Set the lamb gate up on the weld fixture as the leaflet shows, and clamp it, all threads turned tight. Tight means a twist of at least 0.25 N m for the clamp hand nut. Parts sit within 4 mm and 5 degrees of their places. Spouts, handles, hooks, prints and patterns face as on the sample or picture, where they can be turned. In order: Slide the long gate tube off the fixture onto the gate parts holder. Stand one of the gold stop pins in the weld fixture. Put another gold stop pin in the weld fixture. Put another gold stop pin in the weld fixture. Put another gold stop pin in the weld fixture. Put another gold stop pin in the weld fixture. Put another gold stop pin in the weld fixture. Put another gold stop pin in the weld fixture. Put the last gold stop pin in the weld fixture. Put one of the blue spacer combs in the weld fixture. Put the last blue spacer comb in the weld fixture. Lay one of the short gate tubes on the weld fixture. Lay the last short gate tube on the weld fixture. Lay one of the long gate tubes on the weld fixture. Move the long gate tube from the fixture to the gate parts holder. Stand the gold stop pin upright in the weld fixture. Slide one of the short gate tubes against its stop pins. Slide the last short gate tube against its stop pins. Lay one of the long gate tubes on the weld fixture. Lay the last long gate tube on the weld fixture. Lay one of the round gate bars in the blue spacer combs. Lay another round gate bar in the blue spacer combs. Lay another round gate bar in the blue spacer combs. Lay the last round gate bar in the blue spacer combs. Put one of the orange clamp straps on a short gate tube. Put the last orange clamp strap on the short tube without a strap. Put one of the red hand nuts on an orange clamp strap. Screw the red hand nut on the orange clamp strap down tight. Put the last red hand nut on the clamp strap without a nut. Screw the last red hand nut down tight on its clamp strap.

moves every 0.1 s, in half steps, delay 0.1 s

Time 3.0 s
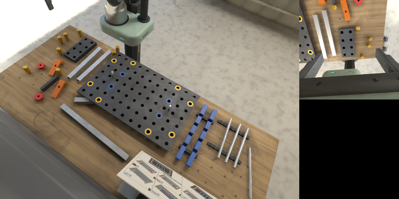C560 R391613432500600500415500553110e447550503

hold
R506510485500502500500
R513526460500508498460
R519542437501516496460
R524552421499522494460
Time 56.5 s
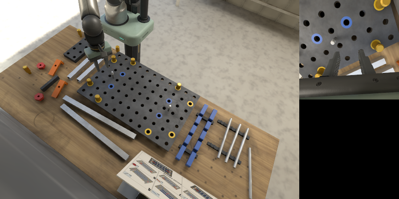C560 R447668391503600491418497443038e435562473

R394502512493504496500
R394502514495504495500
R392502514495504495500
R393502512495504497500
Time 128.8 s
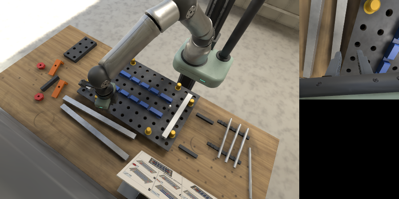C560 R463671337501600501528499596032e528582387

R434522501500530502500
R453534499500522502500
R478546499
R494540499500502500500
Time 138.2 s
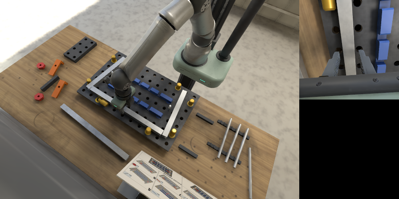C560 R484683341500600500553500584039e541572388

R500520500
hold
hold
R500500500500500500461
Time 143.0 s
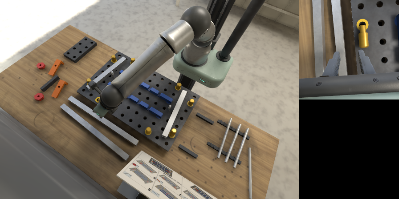C560 R460675339462589525555500584038e550581372

R522498528518502527500
R512508519515500522500
R503512513511500515500
hold
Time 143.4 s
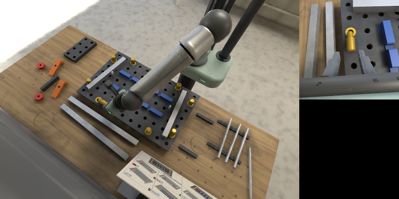C560 R464675345446577535555500584038e560583366

hold
hold
hold
R490514508e488506497
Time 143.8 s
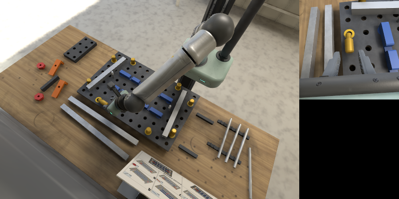C560 R464675345445575536555500584038e560583366

R478528515501500502500e481514494
R473536518
R476534515
R478528513
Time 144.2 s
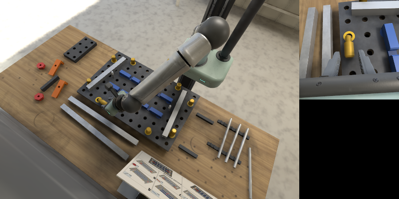C560 R460681348445575537555500583038e556587364

R483524512
R490512506
hold
R500500500
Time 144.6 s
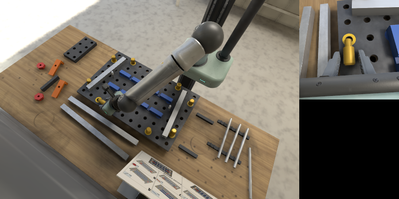C560 R456685350445575537555500583038e554589363

R500500500500500500462
hold
R500500500
hold
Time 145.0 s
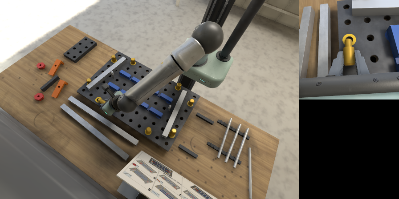C560 R456685350445575537555500583022e554589363

R500496500
R500476500
R500454500498502500500
R500458502493502494500
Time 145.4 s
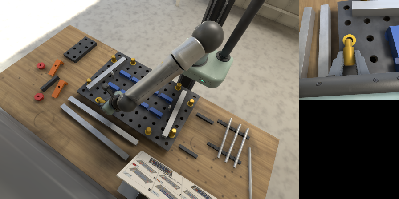C560 R456682350445575537555500583022e555586365

R498476501487502487500
R498488501480502479500
R497490503475502476500
R495492505473502475500
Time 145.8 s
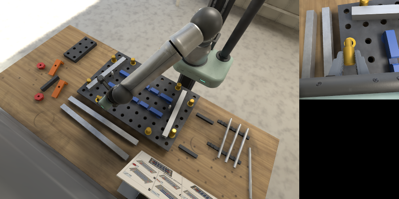C560 R456677351455585528557503582022e548579376

R493494503473504473500
R493496503473504473500
R493498504473504473500
R493498504474504471500
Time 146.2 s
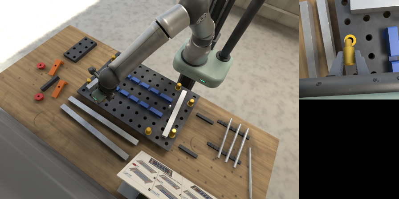C560 R455676351473596510560508579022e537575387

R493500504476502472500
R492500506476502472500
R494500507476504472500
R493500504476504472500
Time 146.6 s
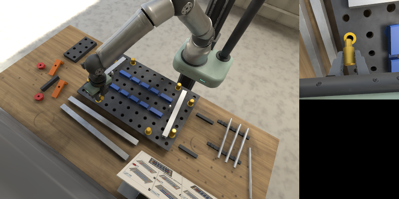C560 R453676352495600492564509576022e526577397

R493500504476504472500
R494500507476504472500
R494498507476504472500
R493496504476504470500
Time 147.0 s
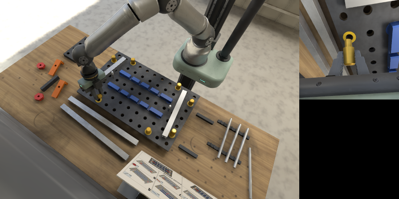C560 R452676354516595474568509573022e516582405

R493496504476504470500
R492498506478504470500
R492498506478504470500
R493500504478502470500
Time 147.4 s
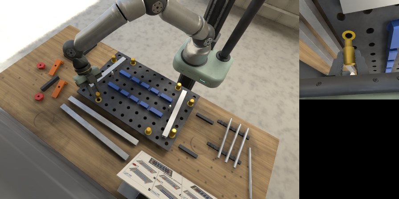C560 R450675355535583457572505569022e506592411

R495502505478502472500
R498504501481502475500
R500506500486502480500
R502504500492500490500
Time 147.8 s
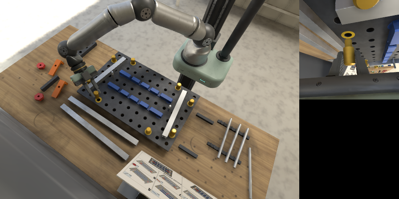C560 R449676355550567445574501568022e498602416

R502500500497500497500
hold
hold
R500508498
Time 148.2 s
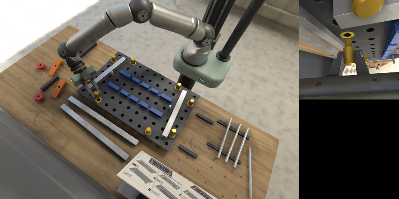C560 R449676355551564443574500567022e498603416

R500514498502500500500
R500518498
R500518498502500500500
R498518500
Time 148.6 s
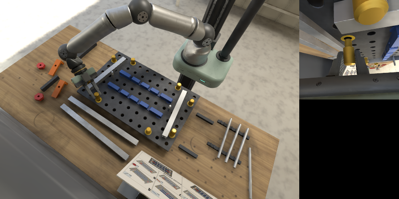C560 R450679355551565444574500567022e497604416

R500518500
R500518500
R500516500
R500510500
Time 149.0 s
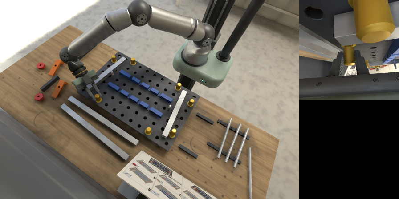C560 R449683355551565444574500567022e496606415

hold
hold
R500502500500500500512
hold
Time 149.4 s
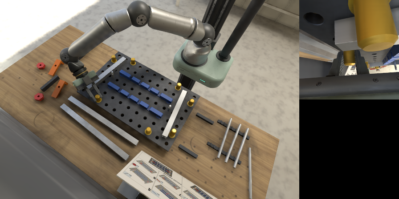C560 R449684355551565444574500567023e496607415

hold
hold
R497486505
R489464512
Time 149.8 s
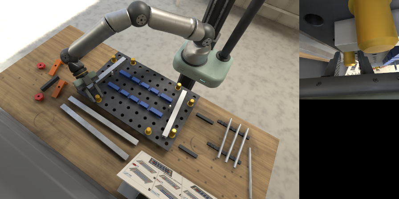C560 R449684355551565444574500567034e496606416

R493450513501500502500
R509450506505498505500
R535460490508496510514
R564478472511496515500
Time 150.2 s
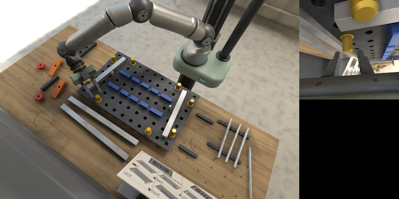C560 R450674357550568446573500568034e501597416

R581490459512496517500
R588494457514496518500
R588498457514494518500
R588498457514494520500e567442478
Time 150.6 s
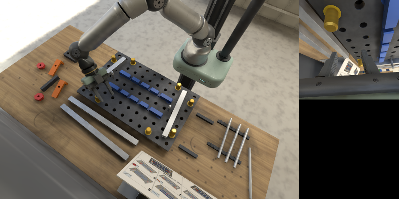C560 R468672348542579455571503570048e516580410

R588496457514494518500
R588496457514494518500
R588496455514494518500
R588496457514494518500
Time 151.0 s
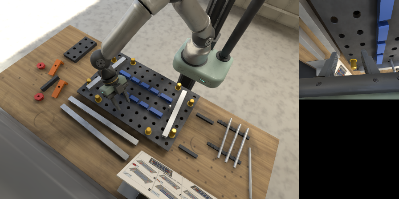C560 R488671338531588466567505574048e532569404

R588496457515494516500
R588496457515492516500
R588496457515492516500
R588496457517494516500
